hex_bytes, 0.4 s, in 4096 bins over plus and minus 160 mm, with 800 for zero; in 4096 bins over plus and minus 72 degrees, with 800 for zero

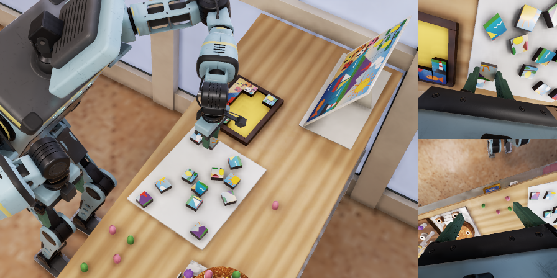R -291 1356 753, 0 100 0, 57 0 82, 110. L 78 1511 1072, 0 100 1, -57 0 -82, 35. Base. Camera 1579, 4 81 58, 100 -5 0

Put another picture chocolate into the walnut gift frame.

8008008008008008000008563B88127F880281AB7C800800800
